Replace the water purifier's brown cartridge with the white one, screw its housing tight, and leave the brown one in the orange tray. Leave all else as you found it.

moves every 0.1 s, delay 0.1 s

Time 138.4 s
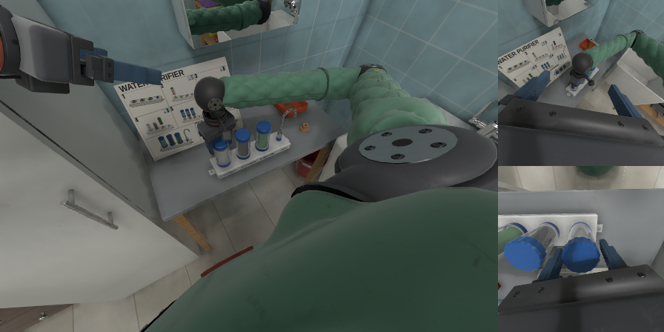C557 R474634355500600500430500428067e596591387 L452542322540559570587500450110e324503217

R500499498501447499500e496491505
R500498499500447500500
R500498499500446500500
R500499498500446500500
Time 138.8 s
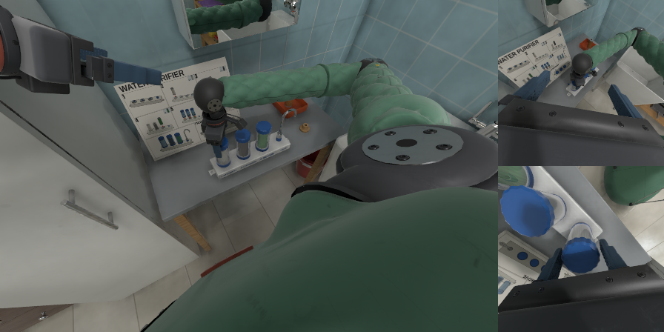C557 R475634355500600500510500401067e595587389 L452542322540559570587500450110e324503217

R500499498500447500500
R500498499500447500500
R500498499500448500500
R500498499500447500500e496493503
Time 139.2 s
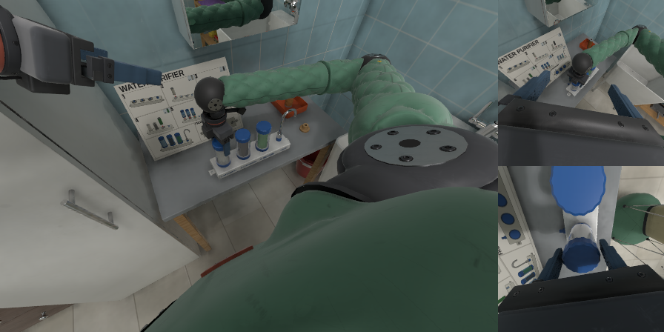C557 R475635355500600500570500429067e595585389 L452542322540559570587500450110e324503217

R500498499501446500500
R500499498501447500500
R500499498500447500500
R500499499500447500500
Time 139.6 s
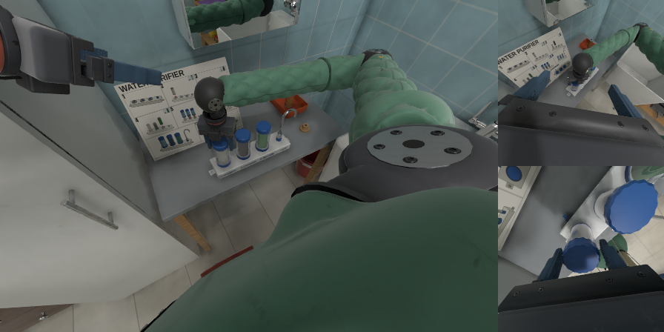C557 R475634355500600500600500508067e595581390 L452542322540559570587500450110e324503217

R500498499500447500500e497492503
R500498498500448500500
R500498498501453500500
R501499498501461500500
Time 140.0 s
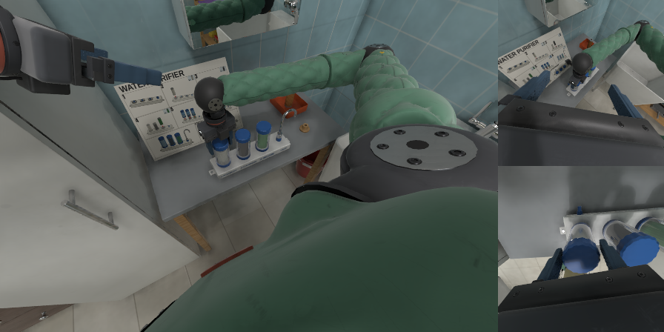C557 R475635355500600500568500574067e595579391 L452542322540559570587500450110e324503217

R500498499500477500500
R500498499500492500500
hold
hold
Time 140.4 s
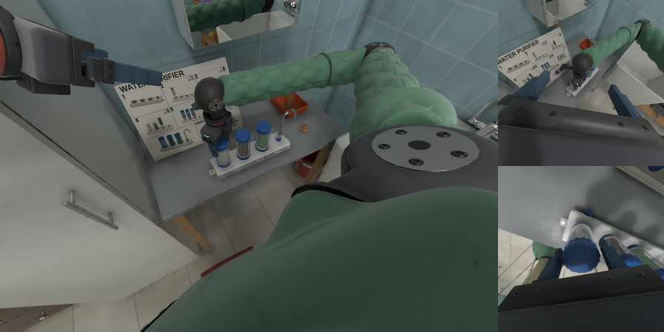C557 R475635355500600500544500590067e595578391 L452542322540559570587500450110e324503217

R500499499500500500460
R500499499500500500460
R500499499500500500460
R500498499500500500490
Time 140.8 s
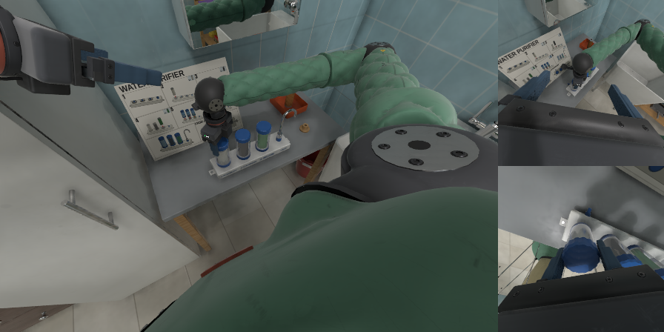C557 R475635355500600500544500590057e595578391 L452542322540559570587500450110e324503217

R500498499500503500490
R500498499500516500490
R500499499500530500500
R500499499500542500500
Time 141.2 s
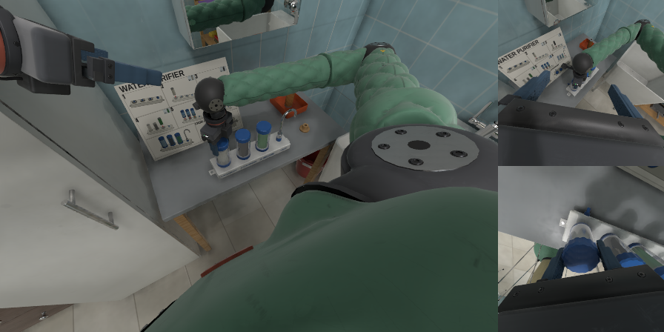C557 R475635355500600500557500582057e595579391 L452542322540559570587500450110e324503217

R500499499500550500500e497505500
R500499499500555500500
R500499499500555500500
R500499499500554500500
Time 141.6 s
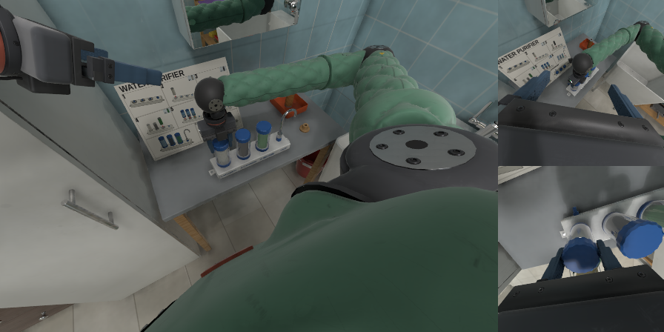C557 R475635355500600500597500524057e595581390 L452542322540559570587500450110e324503217

R500499499500554500500
R500499499500555500500
R500499499500554500500e497507499
R500499499500554501500
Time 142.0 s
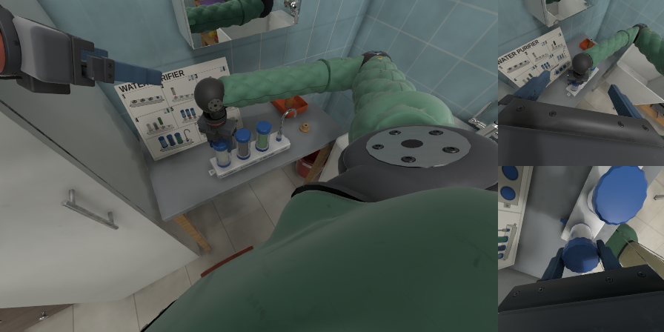C557 R475635355500600500585500448057e595584389 L452542322540559570587500450110e324503217

R500499499500554501500
R500499499500554501500
R500499499500554501500
R500499499500554501500e498507498
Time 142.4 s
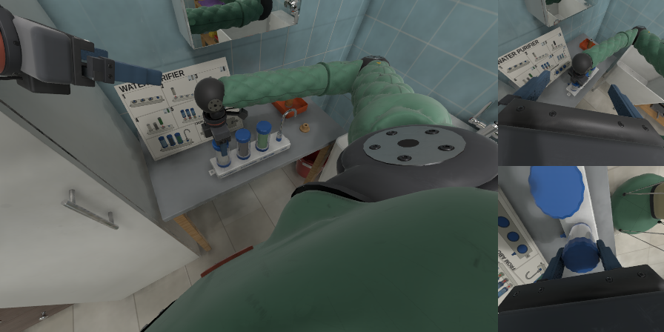C557 R475635355500600500524500403057e596588388 L452542322540559570587500450110e324503217

R500499499501554500500
R500499499501555500500
R500499499501554500500
R500499499501555500500
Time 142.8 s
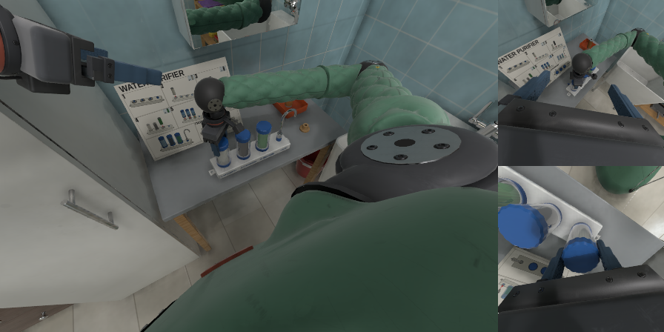C557 R475635355500600500449500414057e596591387 L452542322540559570587500450110e324503217

R500499498501555500500e498509498
R500499498501555500500
R500499498501554500500
R500499498501553500500
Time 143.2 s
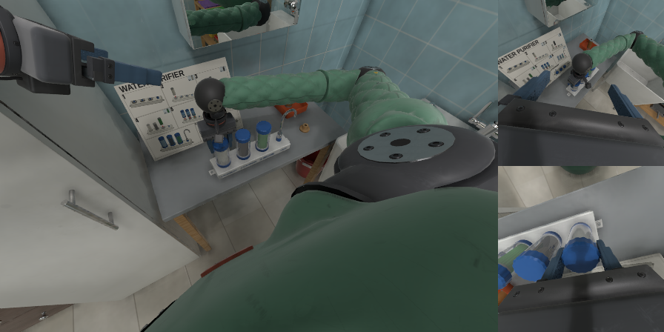C557 R475635355500600500403500476057e596595386 L452542322540559570587500450110e324503217

R500499498501553500500
R500499498500548500500e497509498
R500499498500540500500
R500499498500523500500
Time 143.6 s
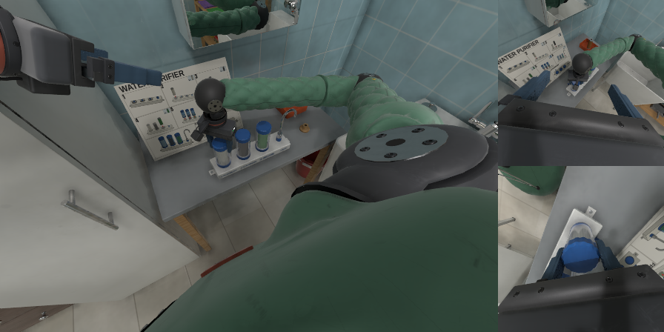C557 R475635355500600500411500546057e595598384 L452542322540559570587500450110e324503217

hold
hold
hold
R500499498500500500510
R500499498500499500500
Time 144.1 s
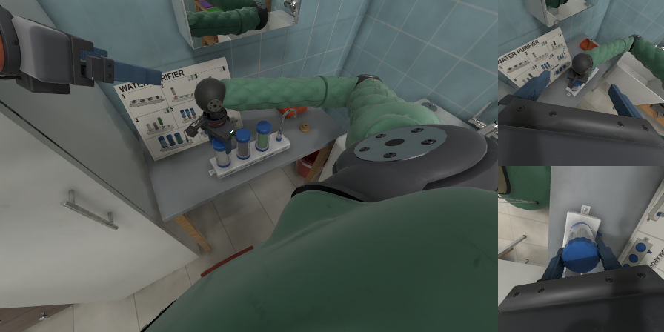C557 R475635355500600500418500558057e595598384 L452542322540559570587500450110e324503217

R500499498500498500500
R500498499500495500500
R500498499500483500500
R500498499500470500500
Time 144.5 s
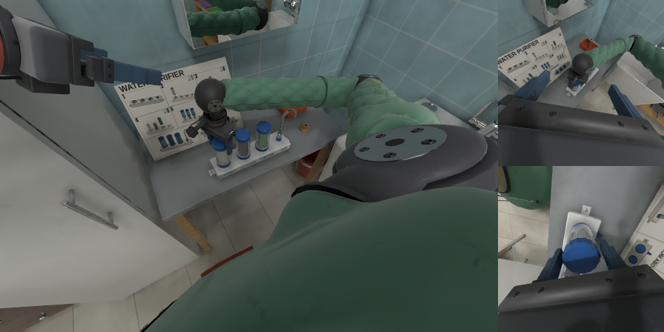C557 R475635355500600500415500553067e596598384 L452542322540559570587500450110e324503217

R500499499501458500500
R500498499501450500500
R499498498500448500500
R499498498500448500500e497490505
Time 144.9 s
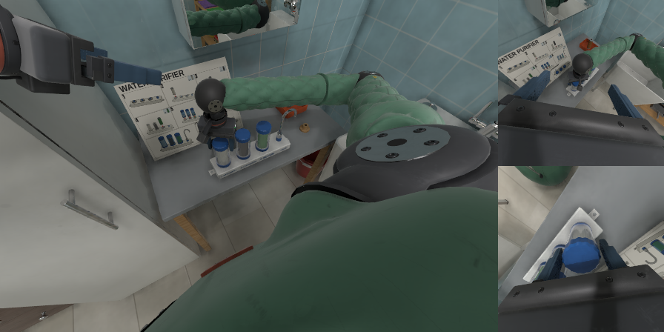C557 R475635355500600501400500493067e596595386 L452542322540559570587500450110e324503217

R500499499500447499500
R500498499500447500500
R500499499500447500500
R500499499500447500500
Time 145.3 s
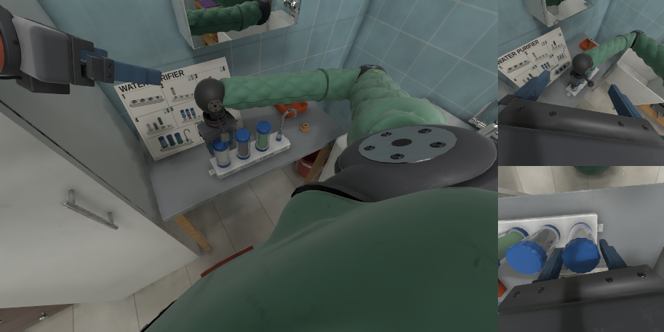C557 R475635355500600500433500426067e596591387 L452542322540559570587500450110e324503217

R500499499500447500500
R500498499500447500500e497491504
R500498498501447500500
R500498498501446500500
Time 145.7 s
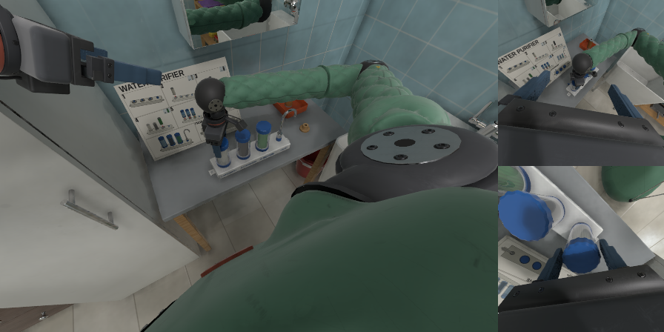C557 R475635355500600500502500400067e596587388 L452542322540559570587500450110e324503217

R500499498500446499500
R500498499500448499500
R499498499500448500500e497492504
R500499498500448500500
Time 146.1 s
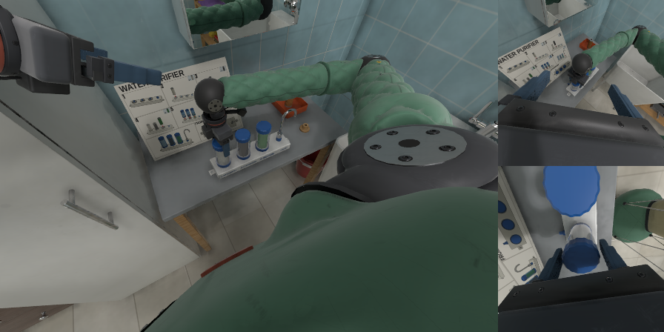C557 R475635355500600500572500430067e595584389 L452542322540559570587500450110e324503217

R500498498500446500500
R500498498500446500500
R500498499500447500500
R500499499500447500500
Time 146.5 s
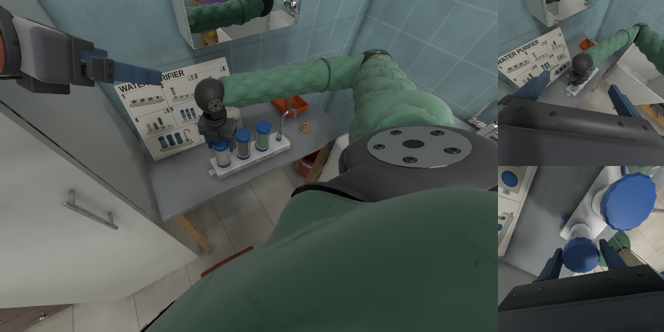C557 R475635355500600500600500500067e595582390 L452542322540559570587500450110e324503217

R500499499500447500500e497493503
R500499499500448500500
R500498499500453500500
R500498498500462500500
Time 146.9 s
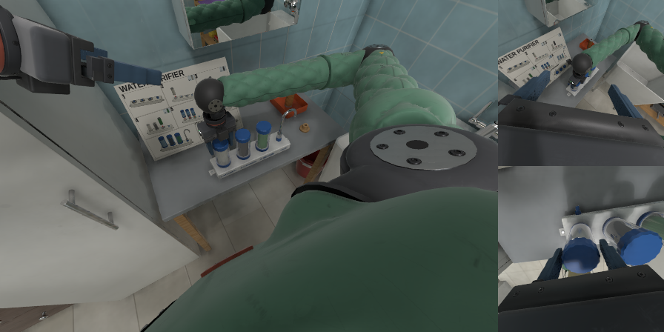C557 R475635355500600500573500568067e595579391 L452542322540559570587500450110e324503217

R500498499500477500500
hold
hold
hold
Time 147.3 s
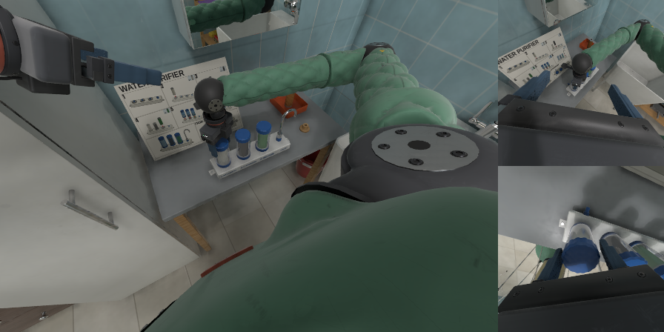C557 R475635355500600500551500586067e595578391 L452542322540559570587500450110e324503217

R500499498501500500460
R500499498501500500460
R500498498500500500460
R500498499500500500490
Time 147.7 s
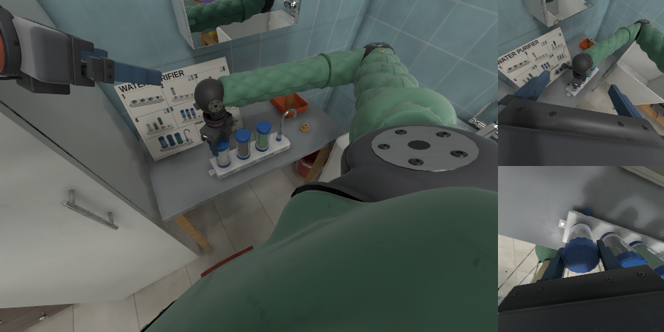C557 R475635355500600500551499586057e595578391 L452542322540559570587500450110e324503217

R500498499500508500490
R500498499500523501490
R500498499500537501500
R500498499500547501500e497504499
R500498499500552501500
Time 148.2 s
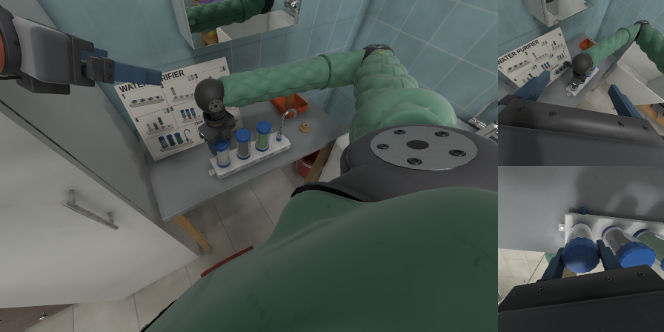C557 R475635355501600500579499561057e595580391 L452542322540559570587500450110e324503217

R499498499500553501500
R500499499500554501500
R500499499500554501500
R500499499501553501500
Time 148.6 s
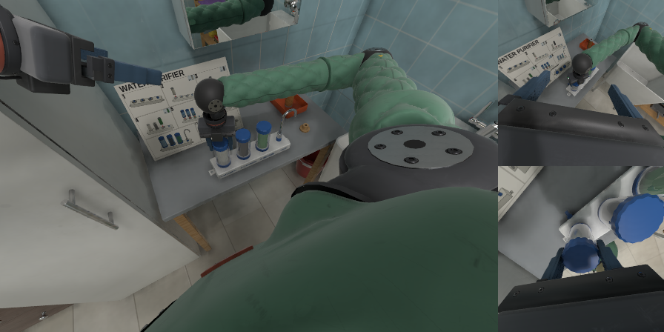C557 R475635355501600500599499489057e595583390 L452542322540559570587500450110e325503217

R500499499501553501500e498506499
R500499499501553501500
R500499499501553500500
R500499499501554500500
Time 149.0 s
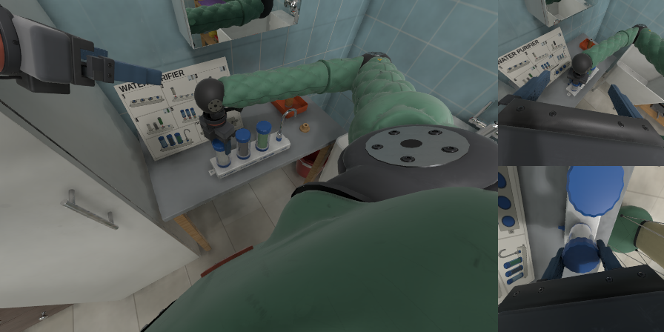C557 R475635355500600500563499422057e596585389 L452542322540559570587500450110e325503217

R500499499501553500500
R500499499501553500500
R500499499501554500500e499507499
R501499499501553500500
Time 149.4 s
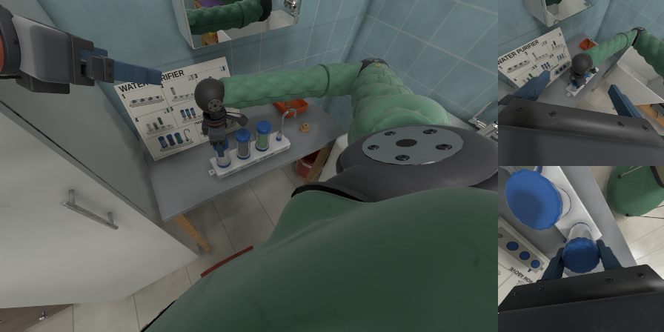C557 R475635355500600499492499400057e596589388 L452542322540559570587500450110e324503217

R501499499501554500500
R500499499501553500500
R500499499501554500500
R500499498501553500500
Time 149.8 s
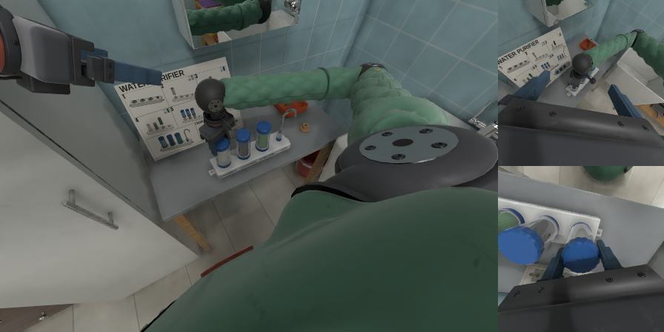C557 R475636355500600500424500435057e596593386 L452542322540559570587500450110e324503217

R500499498501553500500e496509498
R500499498500553500500
R500499498500554500500
R500499498500550500500
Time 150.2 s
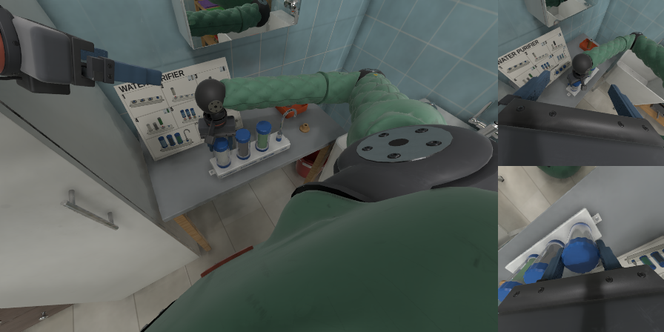C557 R475636355500600500400500497057e596595385 L452542322540559570587500450110e324503217

R500499498500544500500
R500499498500530500500
R500498498500515500500
hold
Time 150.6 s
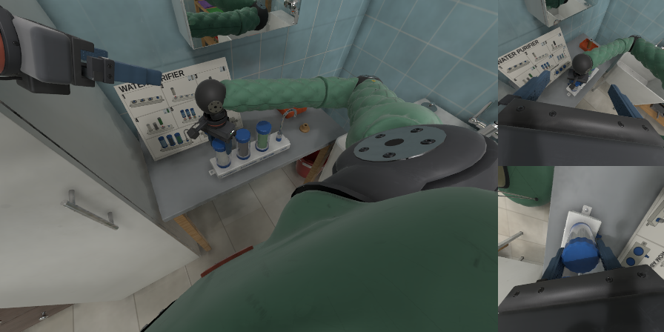C557 R475636355500600500417500555057e596599384 L452542322540559570587500450110e324503217

hold
R500498498500499500510
hold
R500498498500498500500
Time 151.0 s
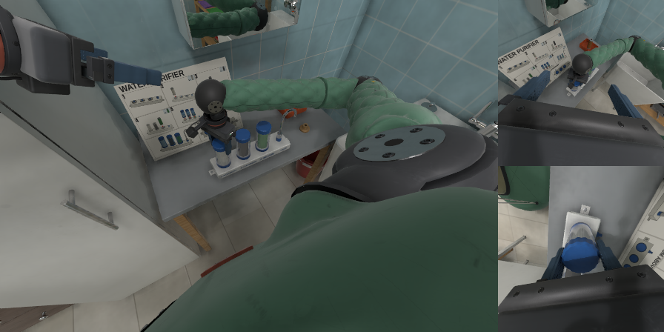C557 R475636355500600500419500558063e596599384 L452542322540559570587500450110e324503217

R500499499500495500500
R500499499500483499500
R500499499500469499500e497493505
R500498499500458500500
